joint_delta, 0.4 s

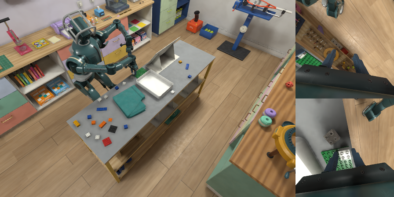R joints 87 -13 -104 64 -88 76 12, 440 139 828, 2 0 -100, -90 43 -2, 42. L joints 105 82 -108 130 90 -87 -126, 327 327 907, 0 0 -100, -13 99 0, 54. Torso joints 349. Base. Camera 978 -1088 2114, -18 58 -80, 95 30 1

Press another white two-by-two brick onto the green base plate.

R511509509514506505502501 L500498501500501500505500 B500500500
